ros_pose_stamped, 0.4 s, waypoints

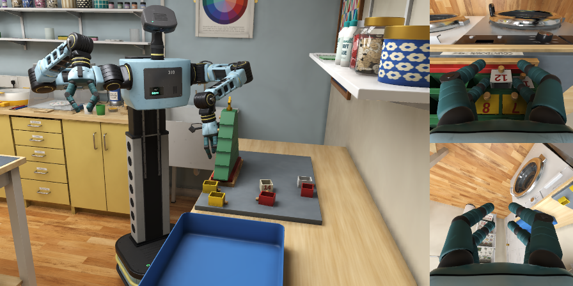R 424 -441 1180, 40 -12 -91, 30 95 0, 22, tips 18 -19 131, 19 20 131, -19 19 131, -19 -19 131. L 495 52 959, 17 16 -97, -70 71 0, 50, tips 19 33 131, 19 -33 131, -19 -28 133, -19 28 133. Base. Camera 1609 -697 1417, -79 53 -30, 55 84 2
right_pose: {position: {x: 0.4241, y: -0.4409, z: 1.1802}, orientation: {x: 0.147, y: 0.966, z: -0.032, w: 0.212}}
right_gripper: {position: 0.0224}
right_thumb: {thumb_x: 0.0183, thumb_y: -0.0191, thumb_z: 0.1313}
right_index: {index_x: 0.0186, index_y: 0.0195, index_z: 0.1311}
right_middle: {middle_x: -0.0186, middle_y: 0.0191, middle_z: 0.1310}
right_ring: {ring_x: -0.0186, ring_y: -0.0193, ring_z: 0.1312}
left_pose: {position: {x: 0.4946, y: 0.0516, z: 0.9592}, orientation: {x: -0.376, y: 0.919, z: 0.042, w: 0.109}}
left_gripper: {position: 0.0501}
left_thumb: {thumb_x: 0.0186, thumb_y: 0.0332, thumb_z: 0.1308}
left_index: {index_x: 0.0186, index_y: -0.0331, index_z: 0.1309}
left_middle: {middle_x: -0.0186, middle_y: -0.0281, middle_z: 0.1331}
left_ring: {ring_x: -0.0186, ring_y: 0.0276, ring_z: 0.1327}
base: {forward: 0.0000, left: 0.0000, turn_left: 0.000}

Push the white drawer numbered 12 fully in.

right_pose: {position: {x: 0.4242, y: -0.4409, z: 1.1802}, orientation: {x: 0.147, y: 0.966, z: -0.033, w: 0.212}}
right_gripper: {position: 0.0225}
right_ring: {ring_x: -0.0186, ring_y: -0.0196, ring_z: 0.1310}
left_pose: {position: {x: 0.4946, y: 0.0515, z: 0.9593}, orientation: {x: -0.376, y: 0.919, z: 0.042, w: 0.109}}
left_gripper: {position: 0.0487}
left_thumb: {thumb_x: 0.0186, thumb_y: 0.0330, thumb_z: 0.1308}
left_middle: {middle_x: -0.0186, middle_y: -0.0343, middle_z: 0.1311}
left_ring: {ring_x: -0.0186, ring_y: 0.0350, ring_z: 0.1313}
base: {forward: 0.0001, left: -0.0001, turn_left: 0.000}
